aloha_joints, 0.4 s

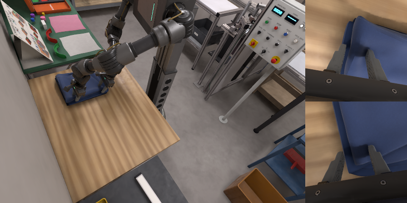R joints 27 -2 -77 78 -4 -85 -110, 428 64 58, 43 -8 -90, 14 -98 15, 48. L joints 70 5 -123 59 -37 -12 -23, 604 88 60, 28 -11 -95, 14 -98 16, 40. Torso joints 939. Base. Camera 619 881 1048, -39 -47 -79, -88 43 18
[1.226, 0.090, -2.140, 1.035, -0.644, -0.205, -0.394, 0.36, 0.474, -0.041, -1.352, 1.364, -0.062, -1.487, -1.925, 0.43, 0.939, 0.000, 0.000, 0.000]

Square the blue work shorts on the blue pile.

[1.242, 0.078, -2.152, 1.035, -0.712, -0.216, -0.380, 0.60, 0.455, -0.052, -1.318, 1.368, -0.070, -1.450, -1.925, 0.60, 0.939, 0.000, 0.000, 0.000]
